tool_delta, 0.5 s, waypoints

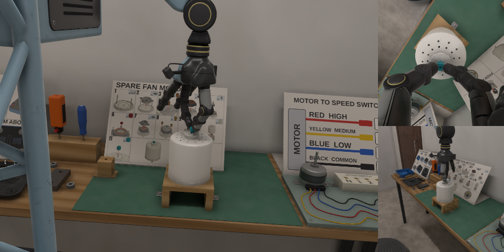R 28 270 852, 0 100 -1, -58 1 82, 7, tips 0 -17 176, 30 125 156, 0 14 178, -30 125 157. Base. Camera 1285, 2 32 95, 100 -6 0

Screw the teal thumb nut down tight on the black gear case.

R500500502500500436493t500505498i500492507m500493498r500493506 B500500500
